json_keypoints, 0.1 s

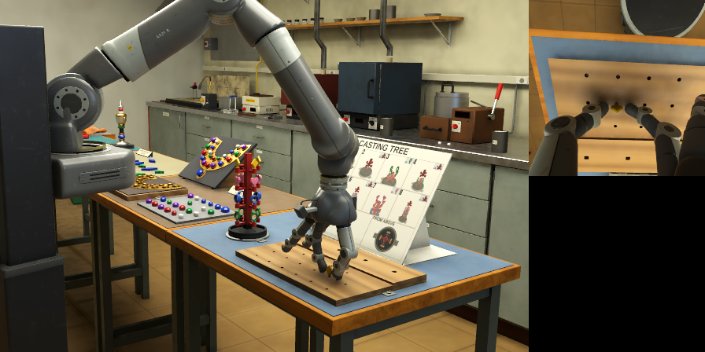R 436 -408 27, 0 2 -100, 21 98 2, 27, tips 0 -26 176, 30 124 157, 0 24 178, -30 124 157. Base. Camera -616 -1223 480, 71 68 -19, 70 -72 1
{"arm": {"points": [435.9, -410.1, 146.7, 431.2, -430.9, 26.3, 441.1, -384.9, 27.2], "thumb": [0.0, -26.4, 176.2], "index": [30.3, 124.4, 157.3], "middle": [0.0, 24.0, 178.4], "ring": [-30.3, 124.2, 157.3]}, "base": [0.0, 0.0, 0.000]}

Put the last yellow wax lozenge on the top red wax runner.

{"arm": {"points": [435.9, -410.0, 146.8, 432.4, -425.0, 26.5, 439.8, -390.6, 27.1], "thumb": [0.0, -20.4, 176.2], "index": [30.3, 124.6, 157.3], "middle": [0.0, 18.0, 178.4], "ring": [-30.3, 124.2, 157.4]}}
